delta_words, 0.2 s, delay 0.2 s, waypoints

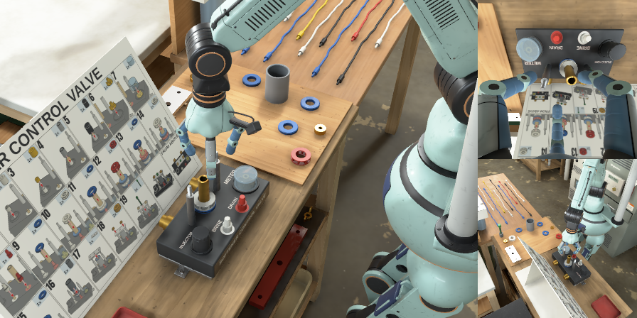R -47 901 907, 0 100 0, -84 0 -54, 71, tips 0 -44 146, 38 22 146, -38 22 146. Base. Camera 1067, 1 71 71, 100 -1 0

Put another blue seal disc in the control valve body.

R right 51 down 5 away 75 tipaway 0 close 1t500500500i500500500m500500500 B500500500
